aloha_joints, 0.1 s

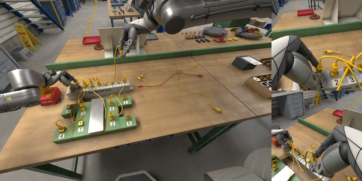R joints 109 68 -89 125 93 -36 73, 570 -23 319, -21 47 -86, 91 41 0, 1, tips 16 38 135, 19 62 137, 7 48 67, -11 47 60. L joints 57 81 -74 122 36 -35 104, 645 264 103, 13 -50 -85, -98 -18 -5, 4, tips 16 -36 134, 18 -64 137, 7 -49 68, -11 -47 60. Torso joints 683. Base. Head -9 46. Camera 135 -11 532, 69 -11 -72, -15 -99 0
[0.993, 1.422, -1.294, 2.136, 0.626, -0.609, 1.816, 0.04, 0.016, -0.036, 0.134, 0.018, -0.064, 0.137, 0.007, -0.049, 0.068, -0.011, -0.047, 0.060, 1.898, 1.194, -1.548, 2.180, 1.615, -0.624, 1.281, 0.01, 0.016, 0.038, 0.135, 0.019, 0.062, 0.137, 0.007, 0.048, 0.067, -0.011, 0.047, 0.060, 0.683, 0.000, 0.000, 0.000, -0.151, 0.801]

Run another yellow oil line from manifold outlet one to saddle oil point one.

[0.991, 1.421, -1.294, 2.135, 0.624, -0.609, 1.816, 0.05, 0.016, -0.035, 0.134, 0.018, -0.065, 0.136, 0.007, -0.049, 0.067, -0.011, -0.047, 0.060, 1.898, 1.194, -1.548, 2.180, 1.615, -0.624, 1.281, 0.00, 0.023, 0.057, 0.128, 0.021, 0.041, 0.129, 0.007, 0.048, 0.068, -0.011, 0.047, 0.060, 0.683, 0.000, 0.000, 0.000, -0.152, 0.801]
